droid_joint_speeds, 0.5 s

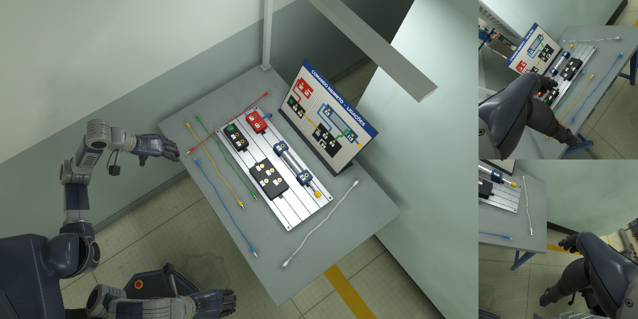R joints -77 76 47 97 -72 -96 -7, 455 37 329, 0 0 -100, 100 0 0, 96, tips 15 -12 123, 21 106 124, 4 106 125, -13 107 122, -28 104 102. L joints 96 84 -38 95 90 -105 -3, 339 487 394, 0 0 -100, -100 0 0, 96, tips 15 12 123, 21 -106 124, 4 -106 125, -13 -107 122, -28 -104 102. Torso joints 644. Base. Camera 582 32 1382, 2 39 -92, 99 -16 -4

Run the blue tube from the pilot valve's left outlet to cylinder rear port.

[0.01, 0.00, 0.01, -0.03, 0.01, 0.01, 0.01, 0.00, 0.000, 0.000, 0.000, 0.000, 0.000, 0.000, 0.000, 0.000, 0.000, 0.000, 0.000, 0.000, 0.000, 0.000, 0.000, -0.01, 0.00, -0.01, -0.02, -0.01, 0.01, -0.01, 0.00, 0.000, 0.000, 0.000, 0.000, 0.000, 0.000, 0.000, 0.000, 0.000, 0.000, 0.000, 0.000, 0.000, 0.000, 0.000, 0.000, 0.056, 0.009, 0.110]
